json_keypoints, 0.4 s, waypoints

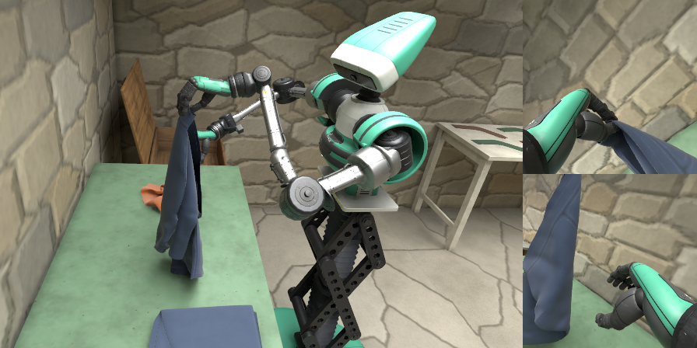R 532 -146 1132, 37 52 -77, 77 29 57, 63, tips 15 8 124, 21 86 126, 4 86 126, -13 86 122, -28 88 109. L 556 73 1390, 59 8 -80, -80 12 -58, 0, tips 16 -37 126, 21 -52 126, 7 -49 126, -12 -47 122, -28 -49 109. Base. Camera 566 1079 1750, -21 -86 -47, -98 18 11
{"right": {"points": [487.4, -208.3, 1224.0, 500.4, -158.2, 1108.1, 564.0, -134.2, 1155.2], "thumb": [14.9, 7.9, 124.4], "index": [21.3, 85.6, 125.5], "middle": [4.3, 85.6, 125.5], "ring": [-12.6, 85.9, 121.8], "little": [-27.6, 88.0, 109.0]}, "left": {"points": [484.4, 63.2, 1485.9, 547.5, 74.2, 1384.0, 563.5, 71.8, 1395.6], "thumb": [16.3, -36.9, 125.6], "index": [20.9, -51.6, 126.0], "middle": [7.2, -49.1, 126.3], "ring": [-12.4, -46.7, 121.9], "little": [-27.6, -49.0, 109.4]}, "base": [0.0, 0.0, 0.000]}

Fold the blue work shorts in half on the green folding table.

{"right": {"points": [487.0, -208.4, 1223.7, 499.9, -158.3, 1107.7, 563.7, -134.2, 1154.9], "thumb": [14.9, 7.3, 124.8], "index": [21.4, 85.4, 125.6], "middle": [3.9, 86.1, 125.1], "ring": [-12.6, 86.1, 121.8], "little": [-26.8, 87.9, 109.5]}, "left": {"points": [483.1, 62.6, 1486.8, 546.2, 73.2, 1384.8, 562.2, 70.6, 1396.4], "thumb": [21.2, -79.7, 101.7], "index": [18.8, -26.9, 114.2], "middle": [4.7, -37.0, 119.3], "ring": [-12.4, -47.4, 121.9], "little": [-27.8, -49.5, 109.4]}}
